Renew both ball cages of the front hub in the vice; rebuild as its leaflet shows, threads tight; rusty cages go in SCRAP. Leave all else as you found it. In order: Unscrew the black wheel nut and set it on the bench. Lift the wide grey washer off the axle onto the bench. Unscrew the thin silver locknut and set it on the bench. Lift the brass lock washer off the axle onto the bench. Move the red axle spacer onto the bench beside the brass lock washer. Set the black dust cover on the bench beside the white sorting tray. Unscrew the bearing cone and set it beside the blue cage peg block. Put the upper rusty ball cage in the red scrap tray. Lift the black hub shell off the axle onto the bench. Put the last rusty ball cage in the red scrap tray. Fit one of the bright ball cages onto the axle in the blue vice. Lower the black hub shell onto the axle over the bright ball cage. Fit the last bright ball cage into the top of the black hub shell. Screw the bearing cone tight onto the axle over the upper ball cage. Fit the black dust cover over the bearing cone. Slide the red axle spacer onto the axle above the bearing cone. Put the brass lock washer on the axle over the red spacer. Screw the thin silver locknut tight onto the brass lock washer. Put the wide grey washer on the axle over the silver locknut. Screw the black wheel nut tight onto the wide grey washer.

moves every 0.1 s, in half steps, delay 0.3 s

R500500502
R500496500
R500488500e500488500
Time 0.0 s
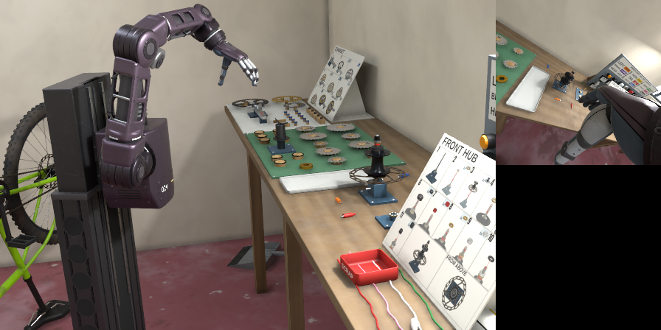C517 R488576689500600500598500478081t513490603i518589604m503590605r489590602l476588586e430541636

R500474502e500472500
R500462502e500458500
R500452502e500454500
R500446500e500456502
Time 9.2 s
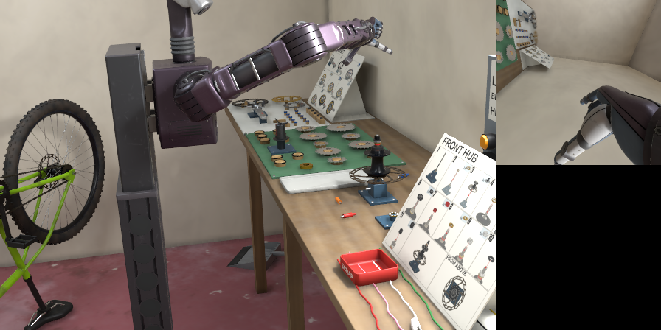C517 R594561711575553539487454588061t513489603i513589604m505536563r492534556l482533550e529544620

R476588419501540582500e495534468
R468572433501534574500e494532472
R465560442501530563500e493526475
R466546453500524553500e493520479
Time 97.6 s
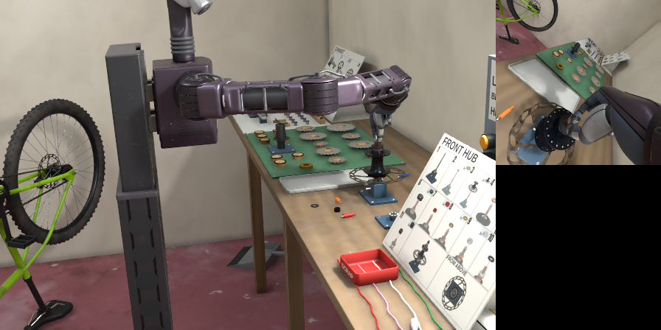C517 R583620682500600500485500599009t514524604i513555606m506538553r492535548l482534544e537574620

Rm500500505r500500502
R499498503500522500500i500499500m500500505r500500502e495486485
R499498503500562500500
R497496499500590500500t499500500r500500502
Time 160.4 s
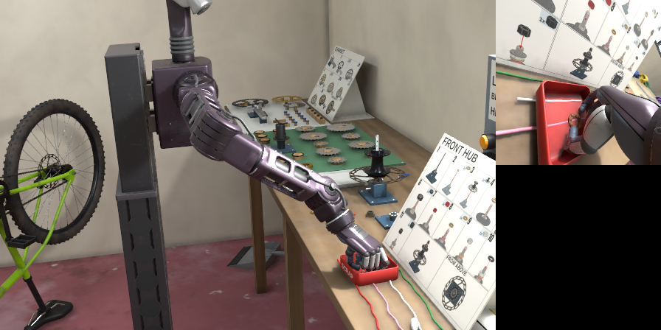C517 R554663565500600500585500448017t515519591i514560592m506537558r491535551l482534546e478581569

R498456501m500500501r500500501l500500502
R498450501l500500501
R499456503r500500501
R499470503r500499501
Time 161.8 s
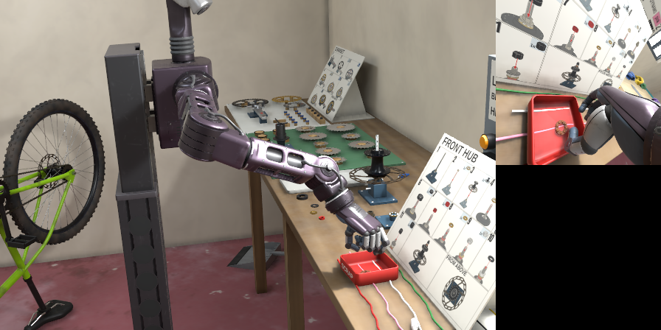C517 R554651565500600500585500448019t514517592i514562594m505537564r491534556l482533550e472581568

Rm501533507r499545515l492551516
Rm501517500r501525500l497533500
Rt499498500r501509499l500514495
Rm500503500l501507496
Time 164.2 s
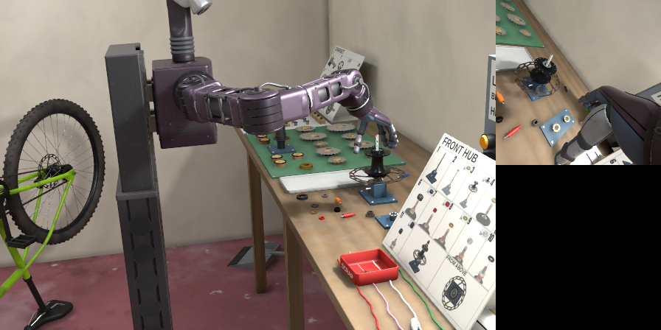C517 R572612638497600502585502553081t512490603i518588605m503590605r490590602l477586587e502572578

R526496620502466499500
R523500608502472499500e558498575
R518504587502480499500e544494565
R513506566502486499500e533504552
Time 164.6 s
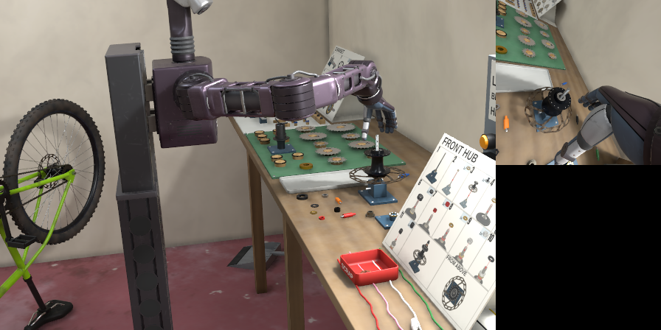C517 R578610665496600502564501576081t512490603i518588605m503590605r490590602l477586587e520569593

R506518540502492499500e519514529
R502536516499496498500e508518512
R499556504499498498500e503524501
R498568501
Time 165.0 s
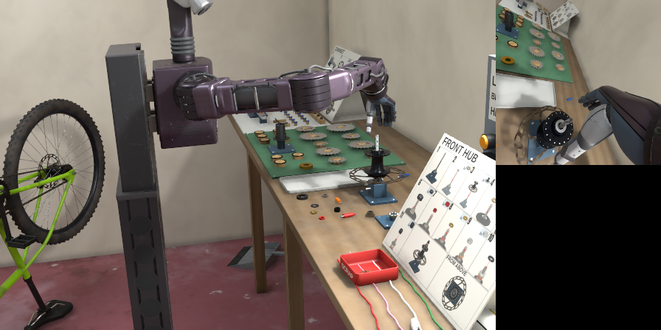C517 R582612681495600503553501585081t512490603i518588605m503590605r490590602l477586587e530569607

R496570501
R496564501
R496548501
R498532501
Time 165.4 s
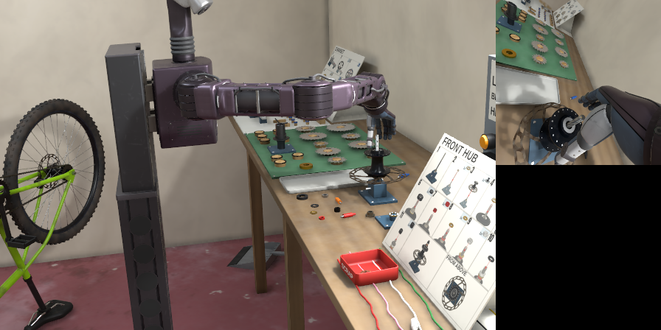C517 R582624682495600502552500585081t512490603i518588605m503590605r490590602l477586587e532574609

R498516501
R498508501
hold
hold
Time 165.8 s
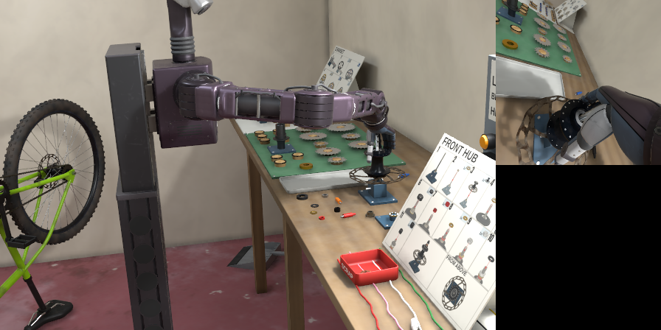C517 R582633682496600502552500585081t512490603i518589604m503590605r490590602l477586587e532579609

hold
R496498499
R495498498t500509501m500494500r500495500l500494503
Rt500516501m500488500r500488500l500489505
Rt500515501m500488500l500489504
Rt500512500m500488500r500490499l500488502
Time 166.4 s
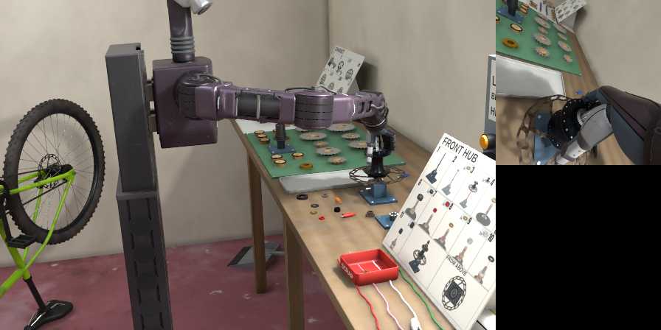C517 R582633682496600502552500585081t512490603i518590604m503590605r490589603l477586587e532580609

Rt500508500m500488500r500489500l500487500
Rt500499500m500488500r500489500l500489500
Rt500506500i500496502m500501500r500503500l500510498
Rt499512500i499493502m501501500r500507500l501514498
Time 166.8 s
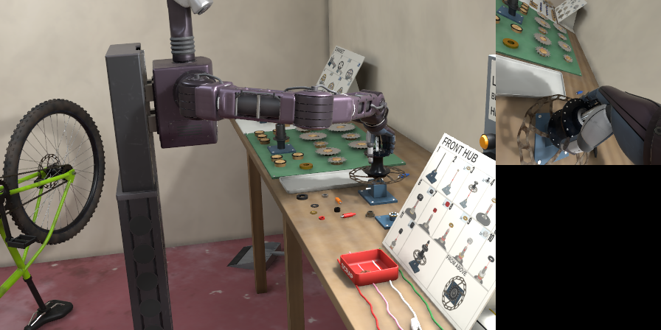C517 R582633682496600502552500585066t513505604i518590604m503576605r490576602l477570592e532580609

Rt499518499i499493502r500509499l500512499
Rt499514499m500497500r500502500
R498496501t500512499m500495499r500499500
R498490501l500499500
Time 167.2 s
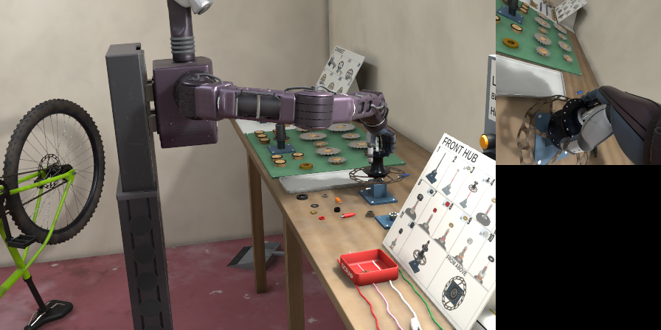C517 R582633682496600502552500585063t513506605i518588604m503576605r490577602l477577590e532580609

R498482501i500493502
R498466501
R496450501
R496430501
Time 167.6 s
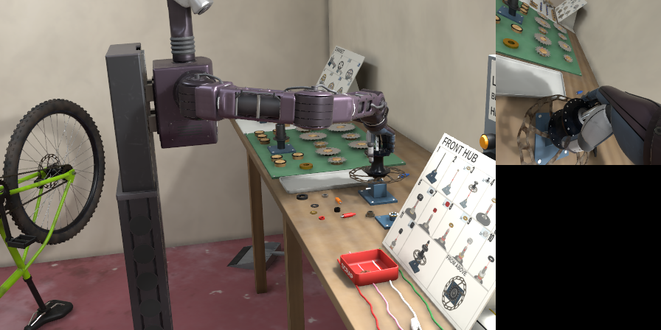C517 R582632682495600502552501585062t513508604i518589604m503576605r490577602l477577591e532580609

R498416501e497460497
R499408503e499454503
R499414503e496458501
R496426501e496464501
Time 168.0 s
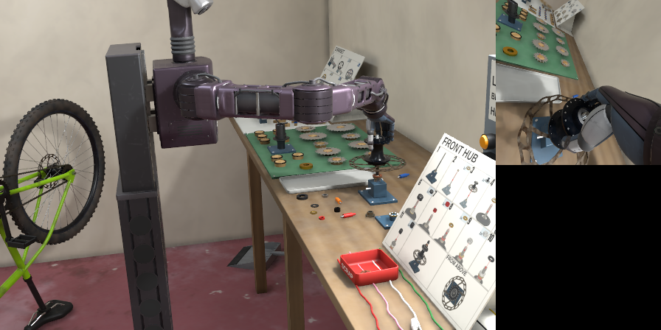C517 R582622682496600502552500585061t513508604i518588604m503576605r490577602l477575592e531576608

R496440501
R497454503
R499470503
R499484503
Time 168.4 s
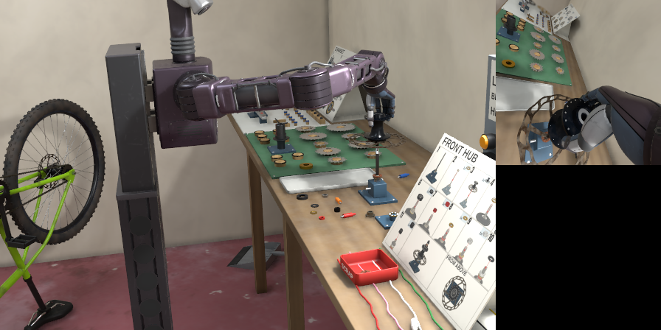C517 R582606681496600502552500585061t513508604i518588604m503576605r490577602l477576591e531567608

Ri499495502m500496501r500499500
hold
hold
hold
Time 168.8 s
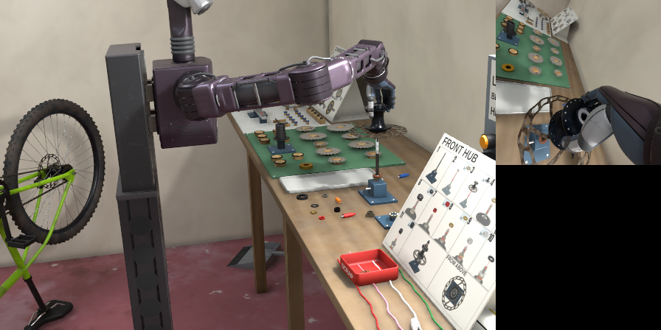C517 R582601682496600502552500585061t513508604i518588604m503576605r490577602l477576591e531565609

hold
R494498502
hold
hold
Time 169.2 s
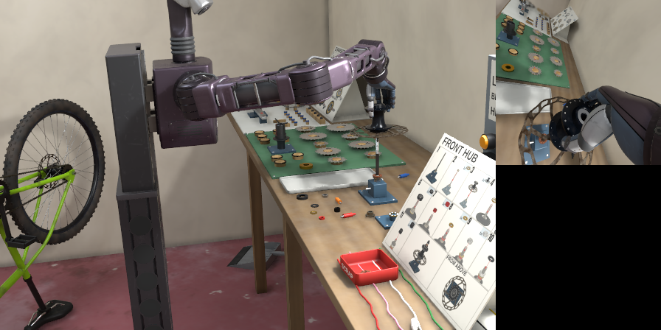C517 R582601682496600502552500585062t513508604i518589604m503576606r490577602l477576591e531564609

hold
R493496492
R486496477
R474496456502500499500
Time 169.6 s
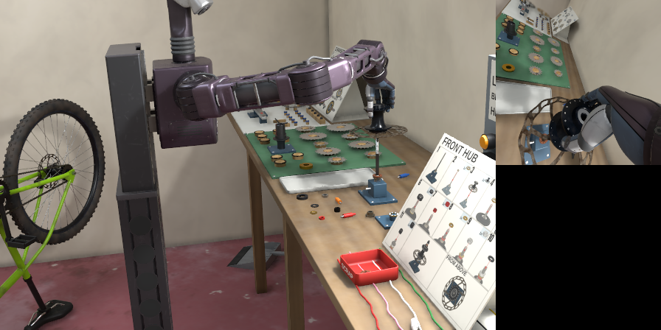C517 R581601682496600502552500585062t513508604i518589604m503576606r490577602l477577591e531565609

R466496440503500501500
R459496427
R457498420
R454500417503500501500
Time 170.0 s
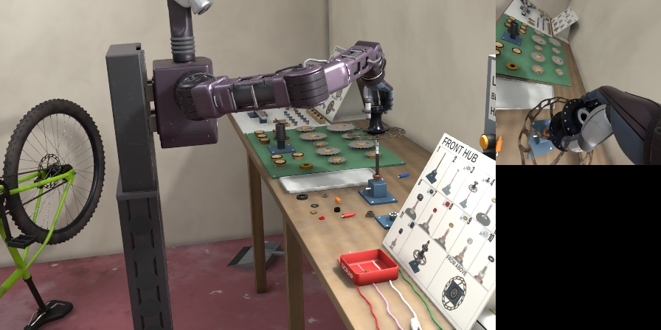C517 R578601675496600503552500585062t513508604i518589604m503576606r490577602l477577591e528565604

R454502417e435510436
R455506416
R455512416501500504500
R456522418
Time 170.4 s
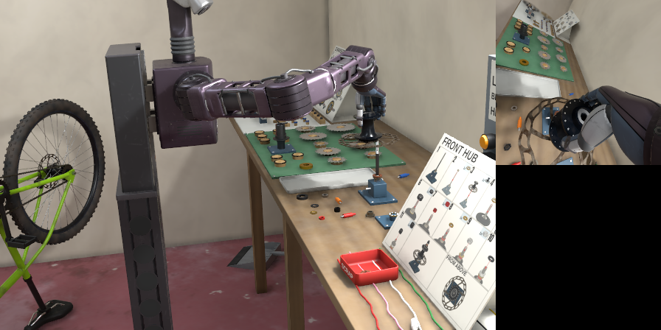C517 R570601659495600505552498585062t513508604i518589604m503576606r490577602l477577591e518568590

R457530422503498501500
R461540427
R464550434501500502500
R467562442
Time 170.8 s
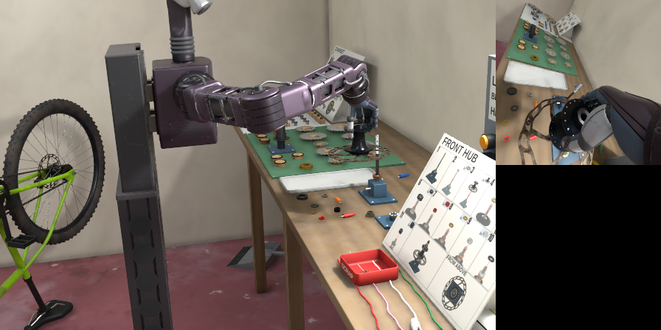C517 R561605641494600506552498585062t513508604i518589604m503576606r490577602l477577591e503571579

R472572451
R477580459
R482584468
R488586479
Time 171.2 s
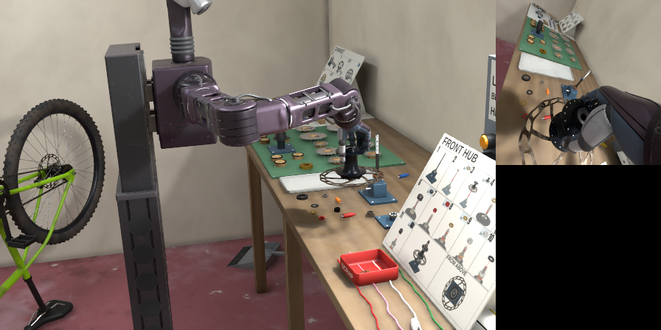C517 R554616627493600507552497585062t513508604i518589604m503576606r490577602l477577591e490576572

R491584486
R495574493
R497562497
R498546501
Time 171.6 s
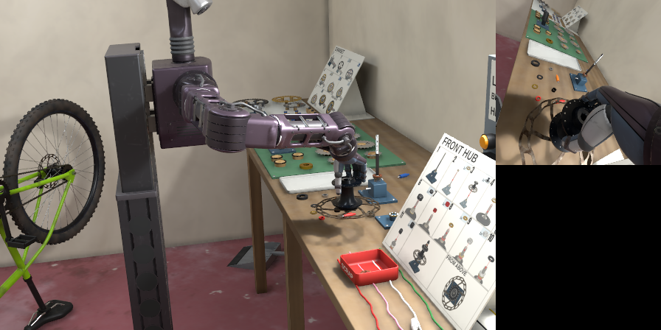C517 R551634621493599507552497585062t513508604i518589604m503576606r490577602l477577591e485578571

R496534501
R499522503
R499516503t500508500i499496501m501496500
R499508503t500503500i500499500m500499500l500501500
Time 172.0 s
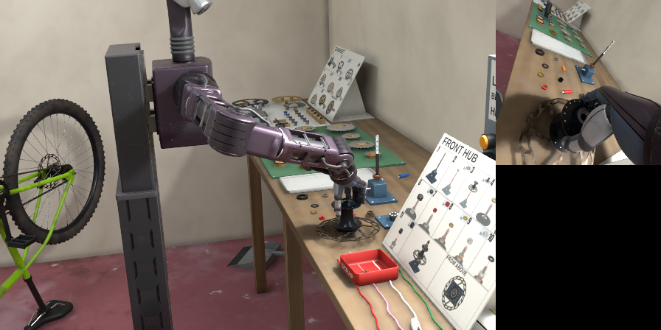C517 R550647620493599507552498585062t513508604i518589604m503576606r490577602l477577591e486580571

Rt500499500i500501500m500501500r500501500
Rt500497500i500501500m500503500r500504500l500503499
Rt500495500m500505500r500506500l500504498
Rt500481498m500513500r500511500l500509496
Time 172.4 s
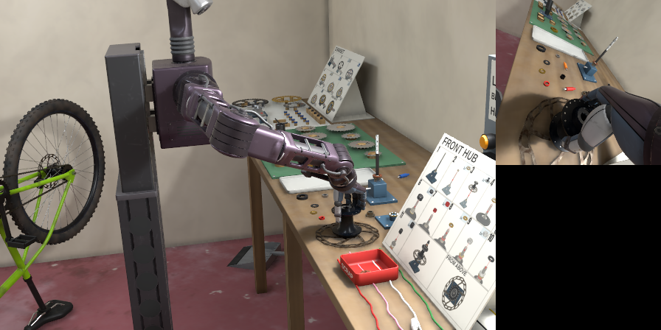C517 R550650620493600507552498585063t513507604i518589604m503577606r490577602l477577591e487581572

Rt500483498r500510500
Rt500488499i500498501m501507500
Rt500497500l499504498
hold
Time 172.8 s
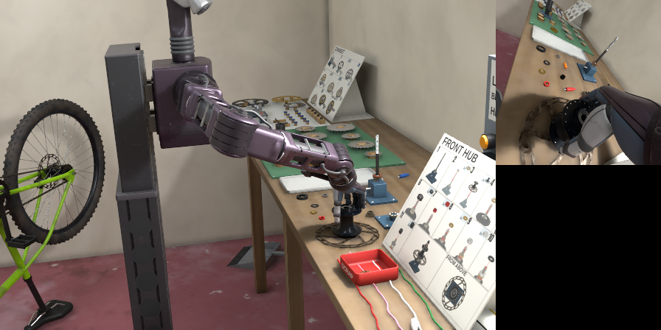C517 R550650620493600507552498585080t512496604i518590604m503586606r489585602l477582589e487581572

Ri499498501l500502499
hold
hold
hold
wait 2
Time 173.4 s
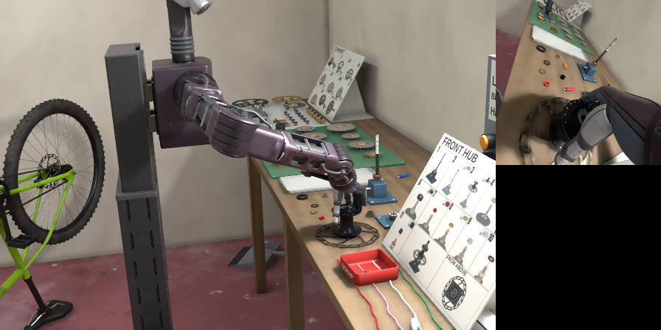C517 R550650620493600507552498585081t512489603i517589604m504590606r489590602l476588586e487581572

hold
hold
hold
Ri500499500
hold
hold
hold
Ri501500500
hold
hold
hold
Ri499500500
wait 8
R503500501
hold
hold
hold
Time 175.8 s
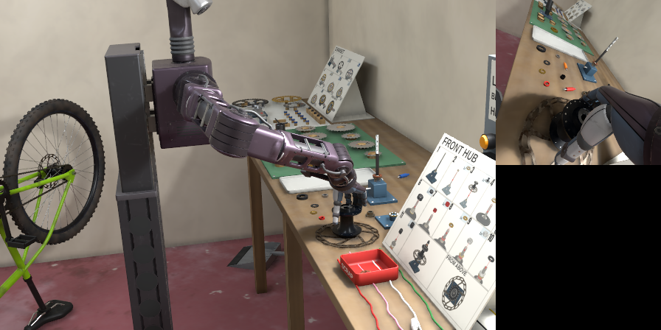C517 R550650620493600507552498585081t512489603i517589604m504590606r489590602l477588586e487581572

R499484503
R499468503
R499450503
R501442502
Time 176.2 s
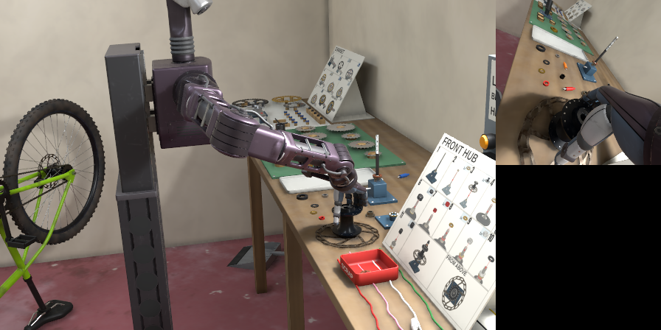C517 R550650620493600507552498585081t512489603i517589604m504590606r489590602l477588586e488581572

R499452503
R501466502
R500484500
R499494503
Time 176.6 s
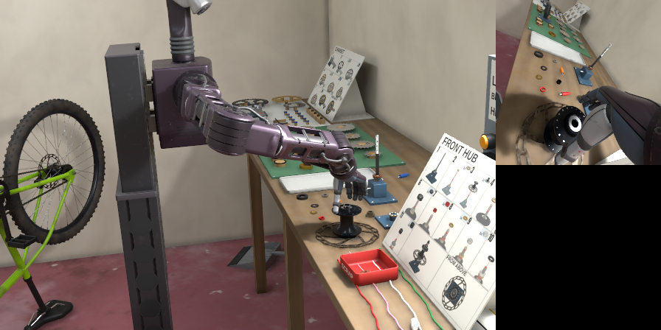C517 R550641620493600507552498585081t512489603i517589604m504590606r489590602l477588586e485580571

hold
hold
hold
Rm500499500
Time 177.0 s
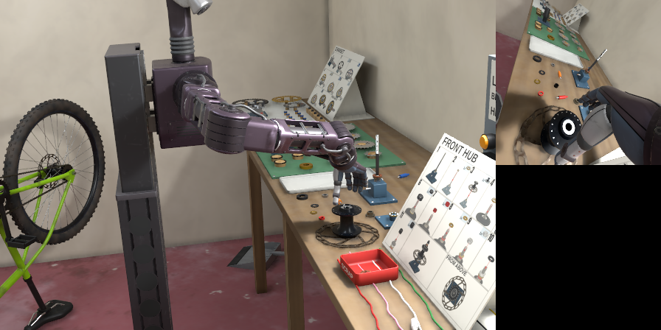C517 R550637620493600507552498585081t512489603i517589604m504590606r489590602l477588586e484579571

Ri499500500m500484499r500494501l500499501
Ri497500500m500461488r500468497l501483506
Ri496500500m501451467r501447475l504456499
Rm502464460r502453458l506447477
Ri498500500m501484469r502476460l504464461
Rm501497486l502487466
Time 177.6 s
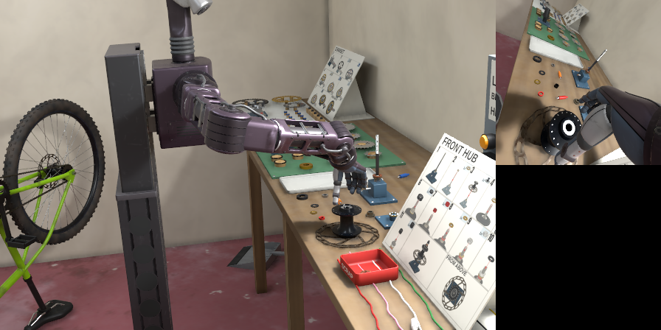C517 R550637620493600507552498585074t512489603i515589604m503562600r489570603l477578590e484579571

Rm500499495r500500491l500500483
Rr500500495l501500494
R501490502500502500500t501509500i500491500r500500497l500500498
R501474504503504501500t501514496i500488497
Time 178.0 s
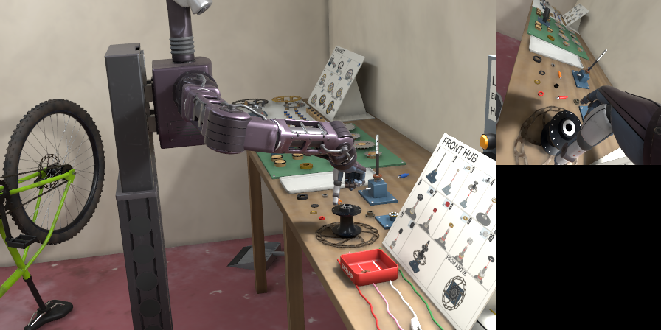C517 R550637620493600507552498585061t512489603i513589604m505537563r492534559l482532554e484579571

R509454518505510502500t500516490i500488494
R520436538508518506500t500513487i500488487
R533432565512526509500t500511491i500490490
R546438588515536514500t500505495i501491493
